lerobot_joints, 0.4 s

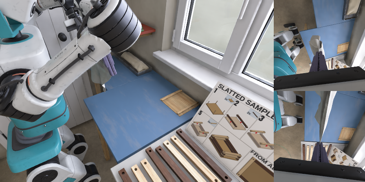R joints 129 24 -96 115 -64 99 -3, 350 -114 1096, 17 -24 -96, 99 3 17, 2. L joints 131 67 -101 129 -60 76 152, 349 165 1095, 17 -39 -91, 98 1 18, 3. Torso joints 352. Base. Camera 147 -648 1452, 40 66 -63, 85 -52 -1
{"right_j1.pos": 129.1, "right_j2.pos": 24.2, "right_j3.pos": -96.1, "right_j4.pos": 115.3, "right_j5.pos": -63.9, "right_j6.pos": 98.5, "right_j7.pos": -3.1, "right_grip.pos": 1, "left_j1.pos": 130.7, "left_j2.pos": 67.2, "left_j3.pos": -100.8, "left_j4.pos": 129.3, "left_j5.pos": -59.7, "left_j6.pos": 75.7, "left_j7.pos": 151.7, "left_grip.pos": 2, "t1.pos": 351.8, "forward.pos": 0.0, "left.pos": 0.0, "turn_left.pos": 0.0}

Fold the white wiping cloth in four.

{"right_j1.pos": 129.1, "right_j2.pos": 24.2, "right_j3.pos": -96.2, "right_j4.pos": 115.4, "right_j5.pos": -63.9, "right_j6.pos": 98.6, "right_j7.pos": -3.2, "right_grip.pos": 0, "left_j1.pos": 131.2, "left_j2.pos": 67.0, "left_j3.pos": -100.3, "left_j4.pos": 128.6, "left_j5.pos": -59.0, "left_j6.pos": 76.7, "left_j7.pos": 151.6, "left_grip.pos": 4, "t1.pos": 351.8, "forward.pos": 0.1, "left.pos": 0.0, "turn_left.pos": 0.0}
